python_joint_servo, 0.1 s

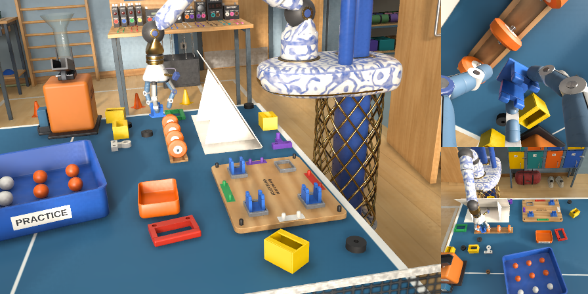R joints -14 53 -3 80 5 45 -8, 609 118 120, 4 3 -100, 96 28 4, 46, tips 0 -39 147, 25 12 149, -25 11 149. Torso joints 591. Base. Camera 620 1656 566, -13 -92 -37, -99 16 -5
arm.servo_j([-0.237, 0.923, -0.055, 1.402, 0.090, 0.779, -0.147])
arm.gripper.move(0.046)
arm.move_thumb(0.000, -0.039, 0.147)
arm.move_index(0.025, 0.012, 0.149)
arm.move_middle(-0.025, 0.011, 0.149)
torso.move(0.591)
base.move(0.000, 0.000, 0.000)

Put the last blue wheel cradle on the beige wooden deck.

arm.servo_j([-0.314, 0.917, -0.023, 1.408, 0.057, 0.762, -0.169])
arm.gripper.move(0.032)
arm.move_index(0.014, 0.010, 0.146)
arm.move_middle(-0.014, 0.009, 0.145)
